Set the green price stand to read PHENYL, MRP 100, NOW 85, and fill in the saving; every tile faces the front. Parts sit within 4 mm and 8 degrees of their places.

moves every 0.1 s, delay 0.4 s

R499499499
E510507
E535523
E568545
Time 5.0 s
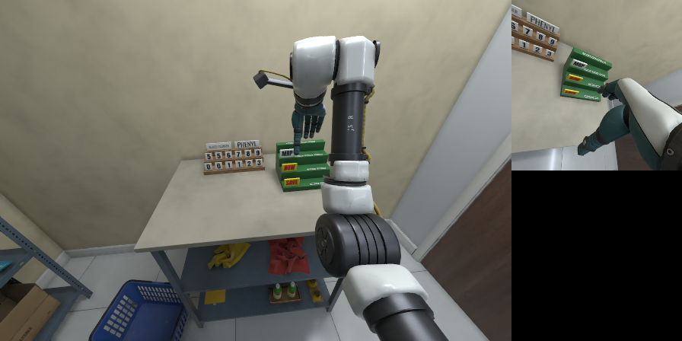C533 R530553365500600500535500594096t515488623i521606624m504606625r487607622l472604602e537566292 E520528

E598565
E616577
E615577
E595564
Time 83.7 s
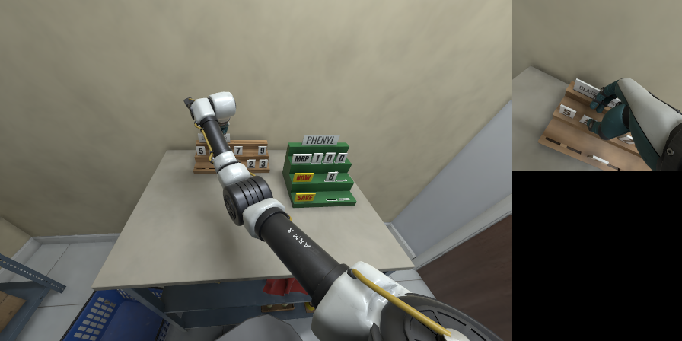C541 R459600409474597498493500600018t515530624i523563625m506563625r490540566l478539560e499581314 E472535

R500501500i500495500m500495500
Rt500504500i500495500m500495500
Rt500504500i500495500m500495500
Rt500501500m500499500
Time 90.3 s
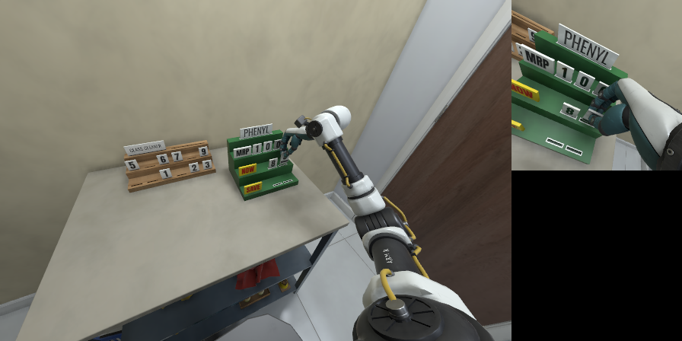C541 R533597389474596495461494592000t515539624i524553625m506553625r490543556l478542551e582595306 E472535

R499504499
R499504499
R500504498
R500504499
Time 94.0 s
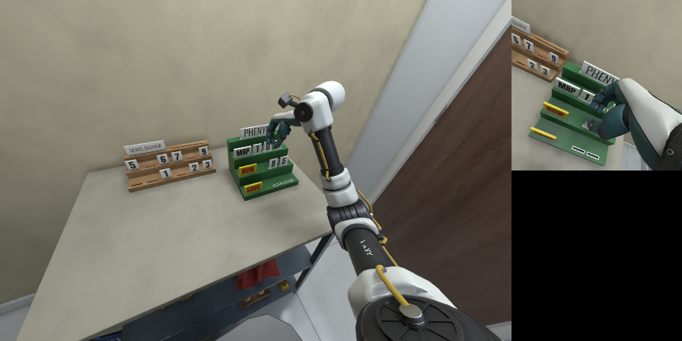C541 R519580379475597495461495592017t515531624i524563625m506564625r490541566l478539559e566597314 E472535

B501500546
B501499558
B502499566
B502499568
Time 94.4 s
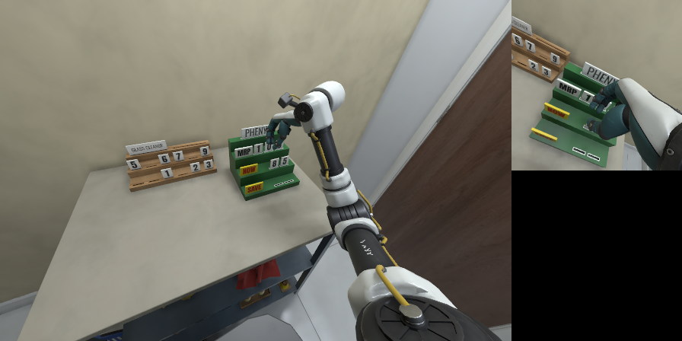C541 R519580379475597495461494592017t515531624i524563625m506564625r490541566l478539559e564597316 E472535

B502500563
B501500552
B501500539
R500498498500501500500 B500500522
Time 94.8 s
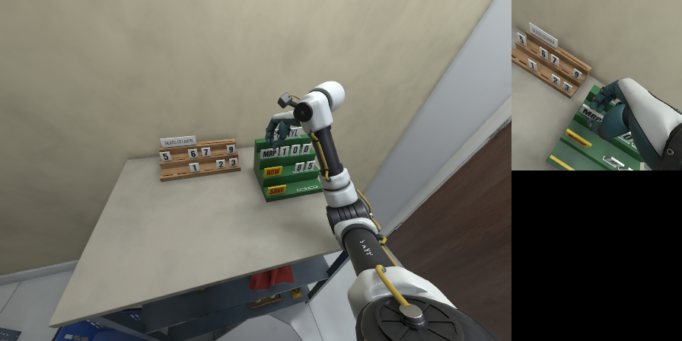C541 R519580379475597495461495592017t515531624i524563625m506564625r490541566l478539559e563597316 E472535

hold
R500498498500500500500
hold
hold
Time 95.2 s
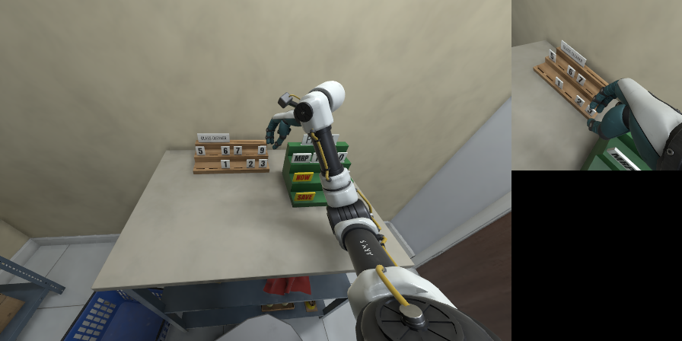C541 R519580379475597495461495592017t515531624i524563625m506564625r490541566l478539559e566597314 E472535

hold
R496493508500502500500
R491489519500504499500
R480491534500506498500
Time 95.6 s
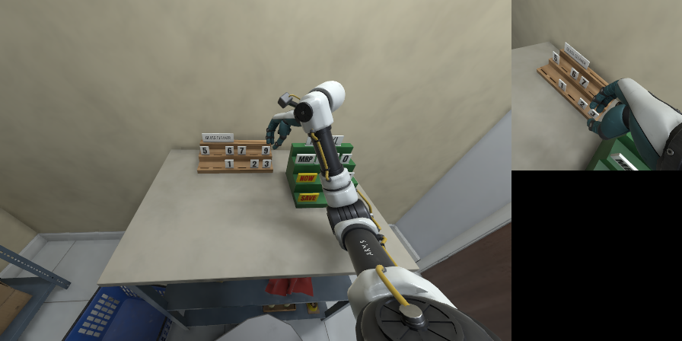C541 R519580379475597495462495592017t515531624i524563625m506564625r490541566l478539559e565597314 E472535

R468498542499509497500
R455506540499511497500
R446513531499513496500
R441521516499513496500
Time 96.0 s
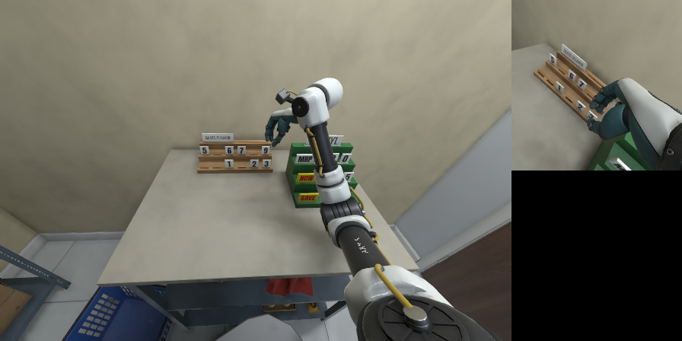C541 R517577384475597496465495594017t515531624i524563625m506564625r490541566l478539559e551595319 E472535

R440526502500512496500
R446533492500510497500
R456537487500507497500
R472534489500505498500
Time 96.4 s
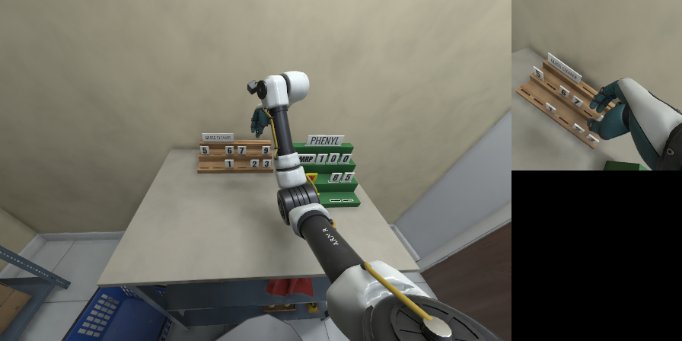C541 R500581399478598496479499598017t515531624i524563625m506564625r490541566l478539559e522590320 E472535

R486526493
R495514497
R499505498
hold
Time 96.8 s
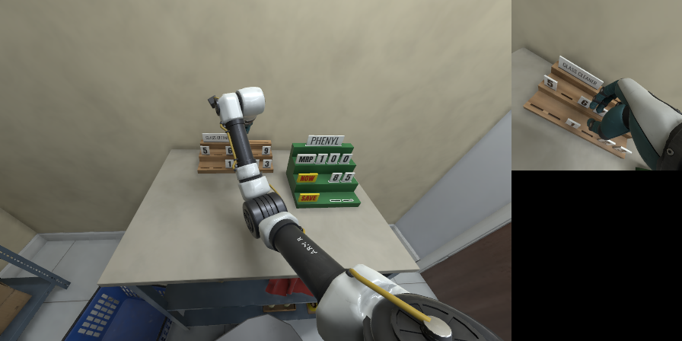C541 R480595397482598498491501600017t515531624i524563625m506564625r490541566l478539559e507596311 E472535

hold
hold
R499508498
R499518498501501500500
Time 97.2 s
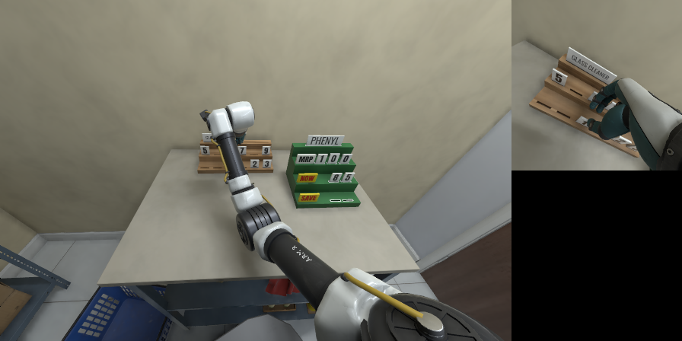C541 R478601396482598498493500600017t515531624i524563625m506564625r490541566l478539559e507599309 E472535

R499526498
R499525499t500503500i500496500m500495500
R500521498
R500514498t500503500i500496500m500495500
R500506499t500503500i500496500m500495500
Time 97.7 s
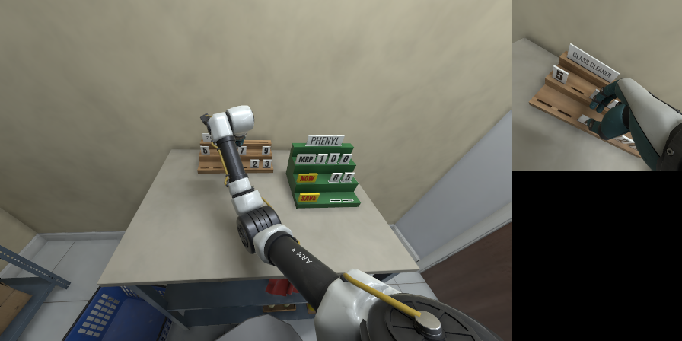C541 R478606396482598499494500600017t515531624i524563625m506564625r490541566l478539559e507603307 E472535

R500501500i500496500m500495500
Rt500503500i500496500m500495500
Rt500503500i500496500m500495500
R499498499t500503500i500495500
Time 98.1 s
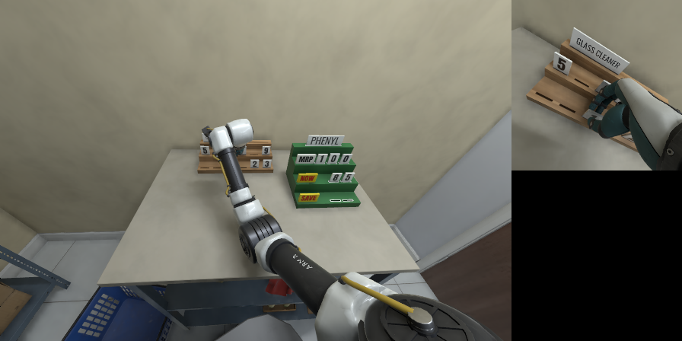C541 R478614396482598499494500600010t515534624i524558625m506558625r490541566l478539559e508606305 E472535

Rt500502500i499499500m500498499
Rt501508497i499498498m500497497r500500498l501500499
Rt501514494i498496497m500494496r500500497l501500497
R500497499t501515494i499495497
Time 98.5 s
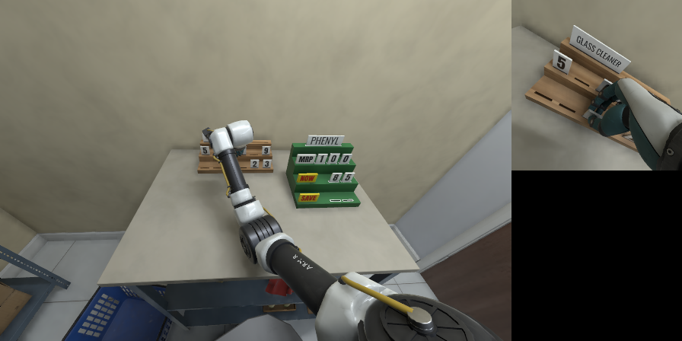C541 R478615396482598499494500600002t515536624i524554625m506553626r490541566l478539559e508606305 E472535

R500491498i499494498m499493497r500500497l501500497
R501485498t501512496m499492496r500500497
R504480496500499500500l501501498
R510478493500498500500r500500497l500500498
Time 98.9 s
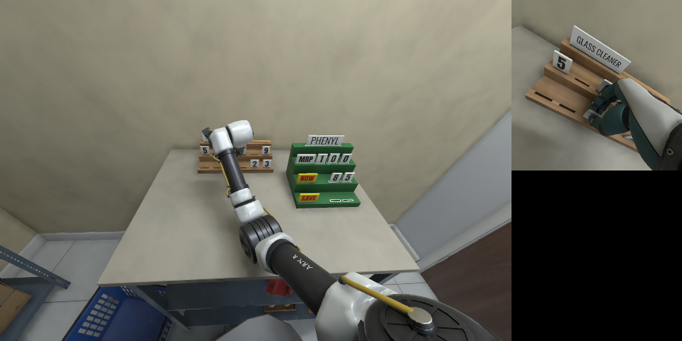C541 R478615396482598499494500600000t515538623i523553625m507553625r490541564l479539557e508606305 E472535

R520476489501496500500
R530475484501495500500r500501497l500500498
R540472479501493500500
R546470476501492500500
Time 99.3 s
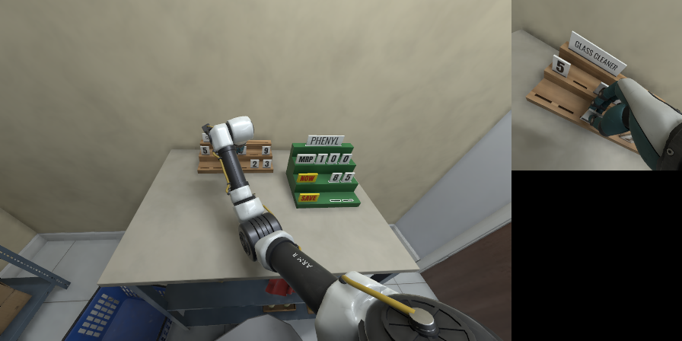C541 R479609396482598499493500600000t515538623i524553625m507552625r490540561l479540554e509604307 E472535

R549470475501492500500r499501499l500501499
R549471475500492501500
R549471475500491501500
R548473476501491500500r500501499l500501499
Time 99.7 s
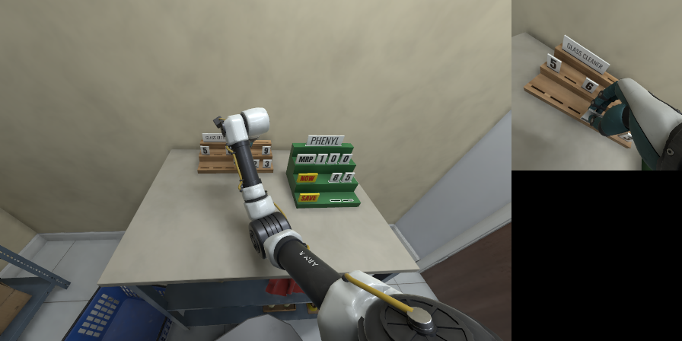C541 R492599389482598499485498599000t515538623i524553625m507552625r491541557l479540552e521607309 E472535

R542476478501492500500
R535479481500494500500
R525484485500496501500
R516489489500497501500
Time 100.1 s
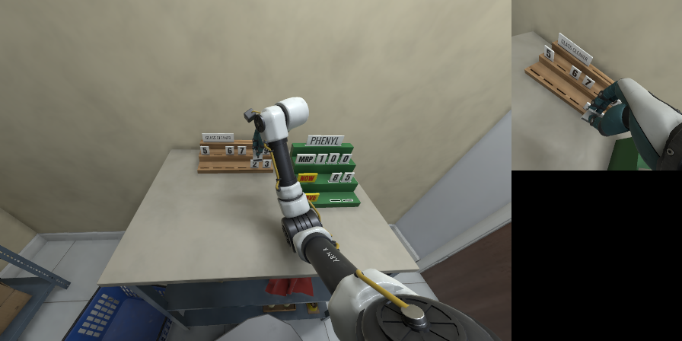C541 R511588380482598499474496596000t515538623i524553625m507552625r490542557l479541551e549605313 E472535

R508494494
hold
hold
hold
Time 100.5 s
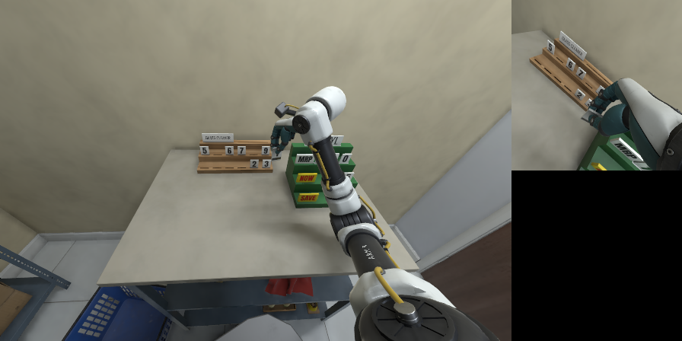C541 R524582373482598499466495594000t515538623i524553625m507552625r490543556l478542551e575596310 E472535

hold
B500500496
B499500484
B499500467
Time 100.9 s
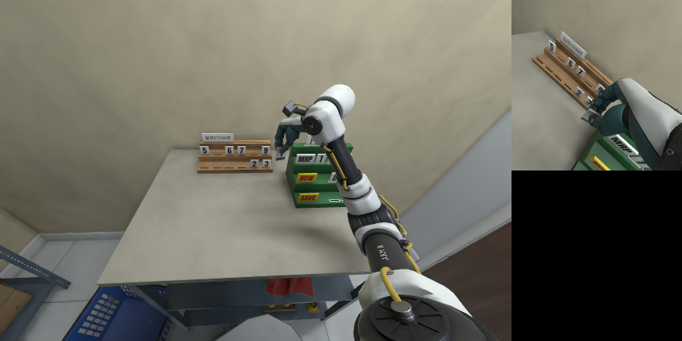C541 R525581372482598498465495594000t515538623i524553625m507552625r490543556l478542551e578595309 E472535

B499500451
B498500440
B498499434
B498499433
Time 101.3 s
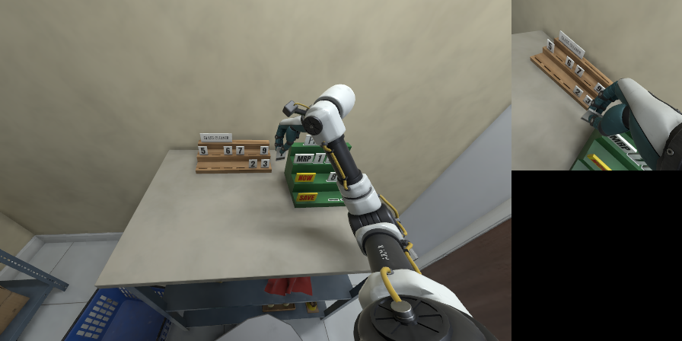C541 R526581372482598498465495594000t515538623i524553625m507552625r490543556l478542551e580595308 E472535

B498500438
R498498499 B498500448
B499500462
B499500478
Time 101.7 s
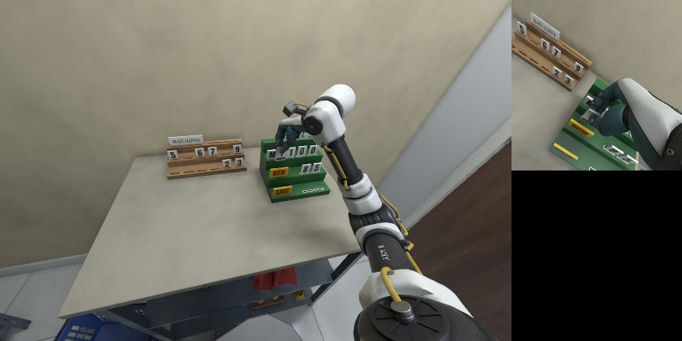C541 R526581372481598498465495594000t515538623i524553625m507552625r490543556l478542551e581594307 E472535

hold
hold
hold
hold
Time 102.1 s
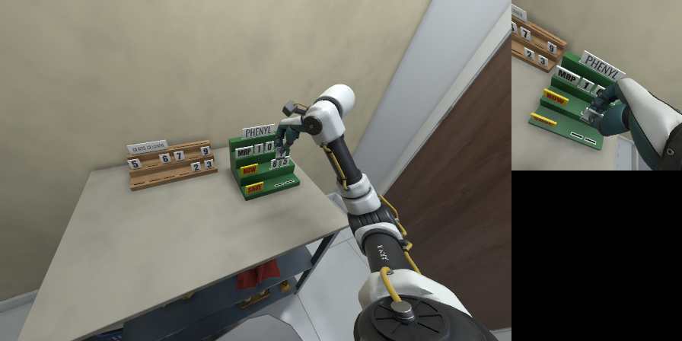C541 R525581372481598498465495594000t515538623i524553625m507552625r490543556l478542551e578595309 E472535

hold
R499506498
R499515499500499500500
R500529499500497500500
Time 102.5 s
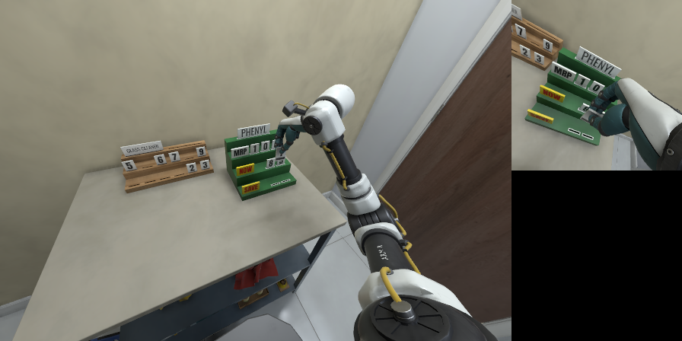C541 R525581372481598498465495594000t515538623i524553625m507552625r490543556l478542551e578595309 E472535

R500538499501496500500
R500543498501497500500
R500542499501497501500
R499533499501497501500
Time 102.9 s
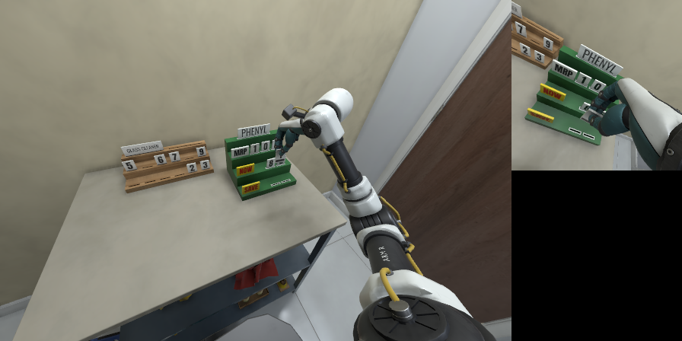C541 R525585372481598498465495593000t515538623i524553625m507552625r490543556l478542551e582596306 E472535

R499523499
R499511499500499500500
hold
hold
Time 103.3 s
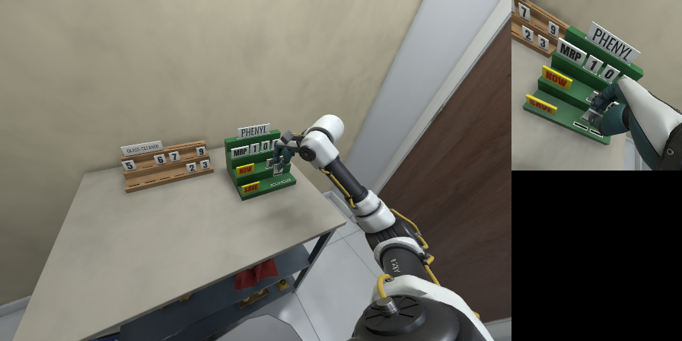C541 R526603372481598498460494591000t515538623i524553625m507552625r490543556l478542551e590598297 E472535

hold
R499499499
R498501499501499500500
R498504499501498500500
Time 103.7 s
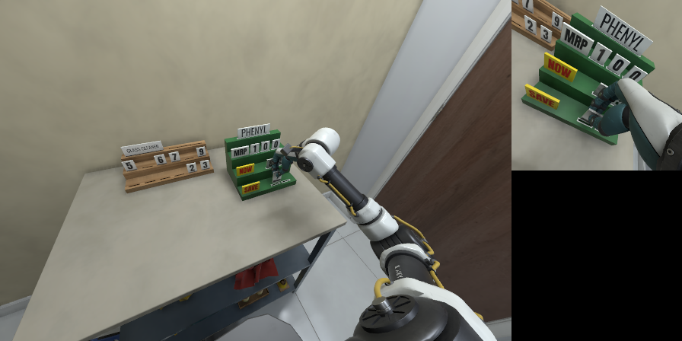C541 R526608372481598498459494591000t515538623i524553625m507552625r490543556l478542551e590600296 E472535

R499504499500498500500
R499504499t502513495i499495498
R499504499500499499500
R499505499
R499505499
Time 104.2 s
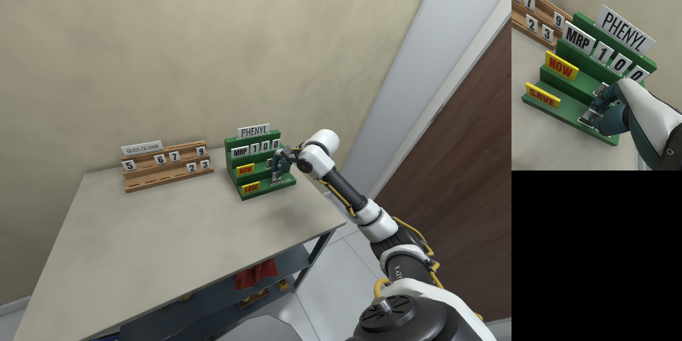C541 R525610372481598498457494590000t515538623i524553625m507552625r490543556l478542551e590600295 E472535

R499504499
R499504499
R499504499
R499503499
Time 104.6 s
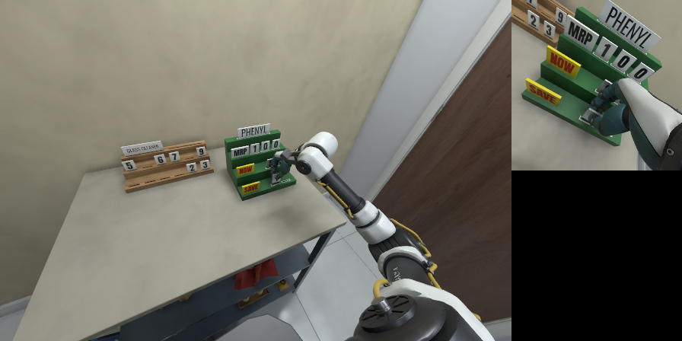C541 R525612373482598498456494590000t516539623i524553625m507552625r490543556l478542551e589602295 E472535

R500501499
hold
hold
hold
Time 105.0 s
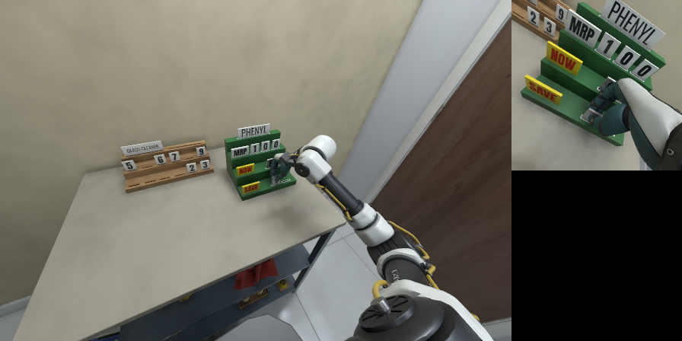C541 R525614373482598498456494590000t516539623i524553625m507552625r490543556l478542551e589603294 E472535

hold
Rt501511496i499496498
Rt500505498i499498499m499497498
Rt500499500i500501500m500501500
Rt500498500i500502500m500503500
Rt500497500i500504500m501504500
Ri500503500m500503500
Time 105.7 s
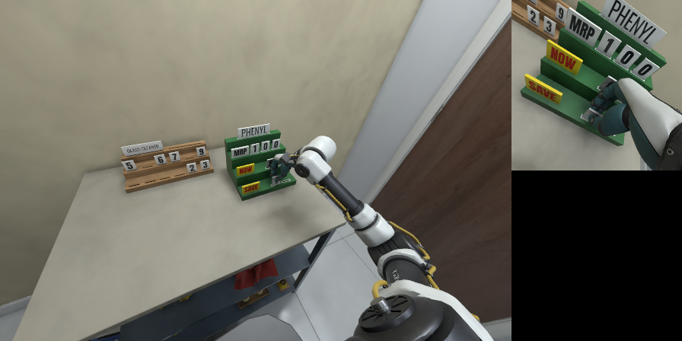C541 R525615373482598498456494590000t516539623i524554625m507552625r490543556l478542551e589603294 E472535

Rt500497500i500504500m500505500r500499501l500499501
R499489497t500496500i500505500m500507500r500497503
R500477496t499496501i500505501r500498506l500499504
R498461498m499503501
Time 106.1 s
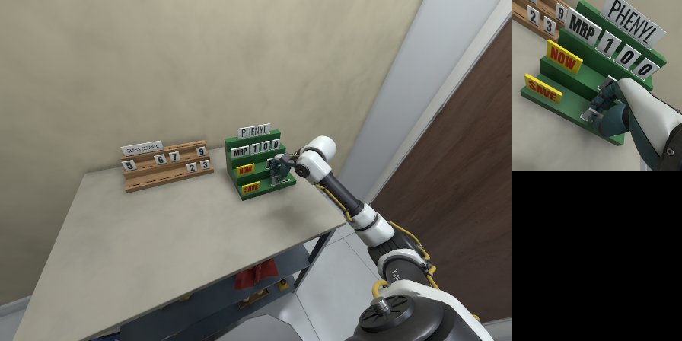C541 R525615373482598497456494590006t516536623i524557625m507556625r490543556l478542551e589603294 E472535

R494450502500501501500r500500503l501499506
R486446509500503502500r500500502
R478449515499505502500r500500502l501499504
R469453520499507502500r500500502
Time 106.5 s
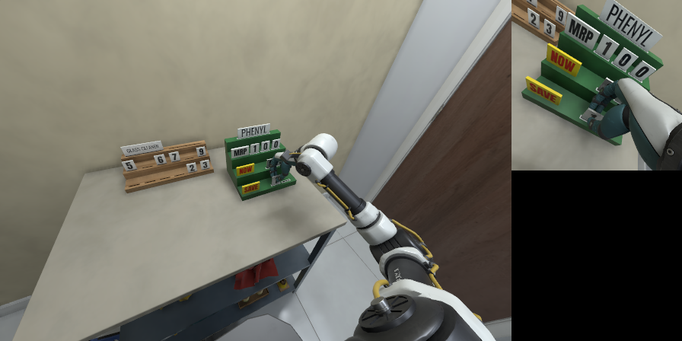C541 R526609372482598498456494590016t515531624i524562625m507563625r490540561l478540554e591599296 E472535

R463457524498508502500r500500502
R458463527498510502500r500500502
R454468530498511503500
R451474532498511503500
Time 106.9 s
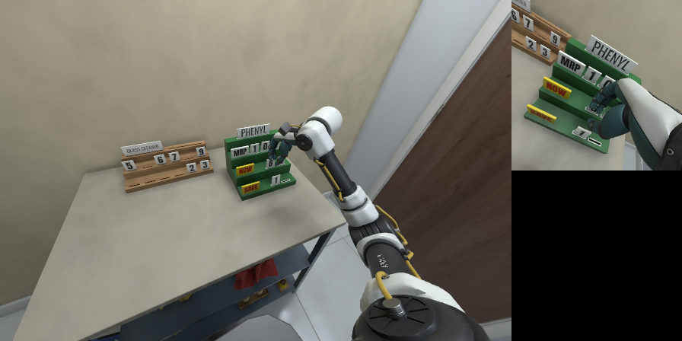C541 R519589377479598498461493592018t515530624i524563626m506563626r490540564l479539559e564602311 E472535

R450481534498512503500
R448488536498513503500
R448496537499513503500
R449504536499512503500
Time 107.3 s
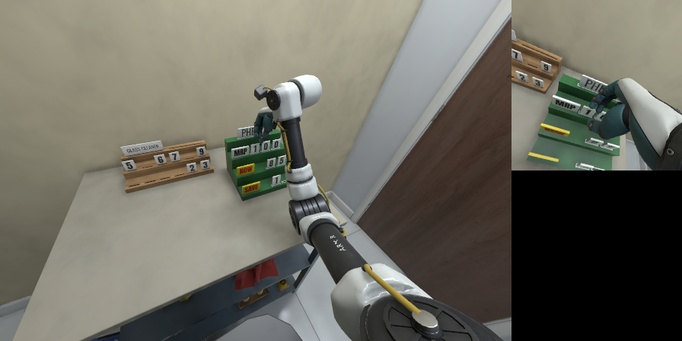C541 R503575388474597498474495596018t515530624i524563626m506563626r490540566l479539560e529592321 E472535

R452515533499512503500
R460525528499511503500
R472536520500508502500
R484538511
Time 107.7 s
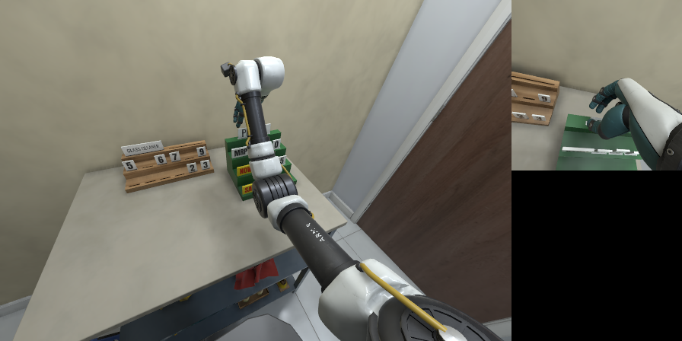C541 R483571403469595499490498600018t515530624i524563626m506563626r490540566l479539560e510577321 E472535

R494536504501502501500
R498525500
R501512499
hold
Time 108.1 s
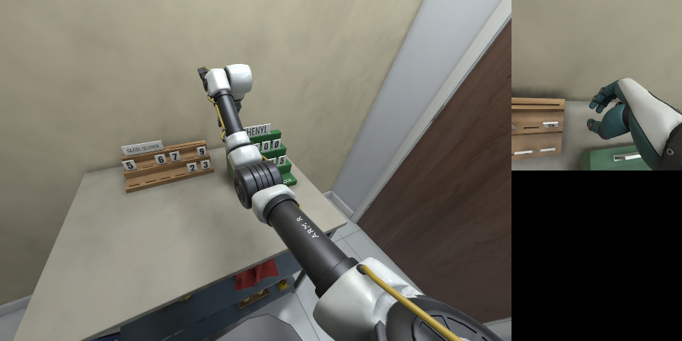C541 R469582414466594500502500600018t515530624i524563626m506563626r490540566l479539560e504573319 E472535

hold
hold
hold
B500500507
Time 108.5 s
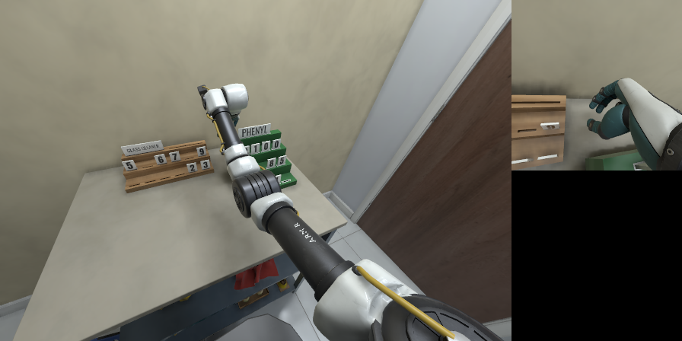C541 R467591414466594501503500600018t515530624i524563626m506563626r490540566l479539560e504578318 E472535

B500500521
B500500537
B500500550
R498498498 B500500561
B500500567
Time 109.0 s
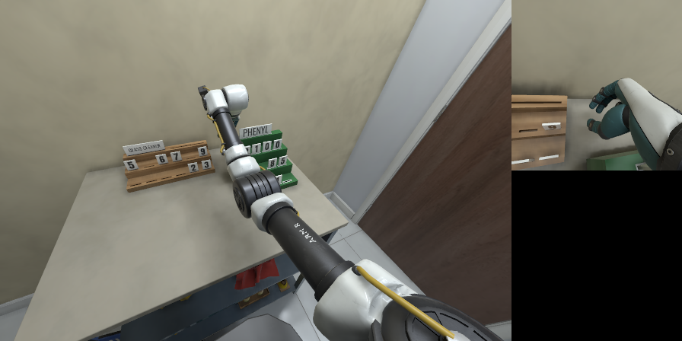C541 R467591415465594501503500600018t515530624i524563626m506563626r490540566l479539560e504578318 E472535

B501500571
B501500570
B500500566
B500500558
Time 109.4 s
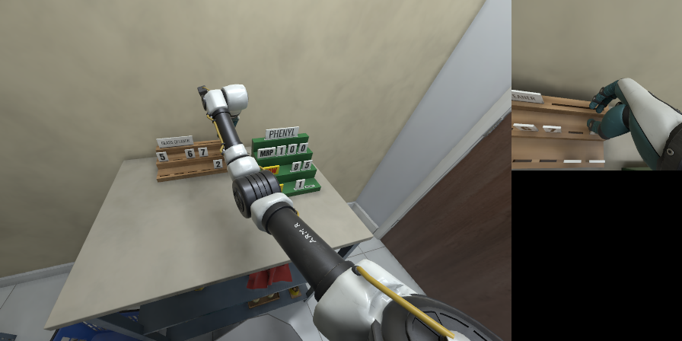C541 R467591414466594501503500600018t515530624i524563626m506563626r490540566l479539560e504578318 E472535

B500500545
B500500530
B500500514
hold
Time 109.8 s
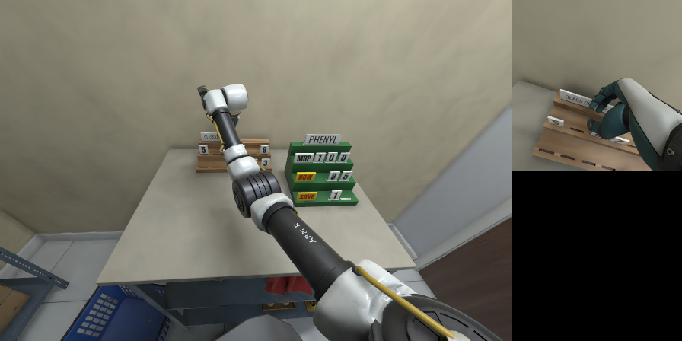C541 R467591414466594501503500600018t515530624i524563626m506563626r490540566l479539560e504578318 E472535

hold
hold
hold
hold
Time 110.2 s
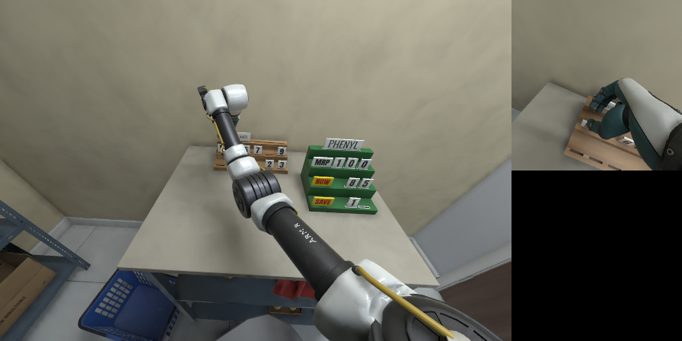C541 R468591415466594501503500600018t515530624i524563626m506563626r490540566l479539560e504578318 E472535

R499510498
R499522498
R499532497
R499531497t500505500i500493499m500494499
R499525498
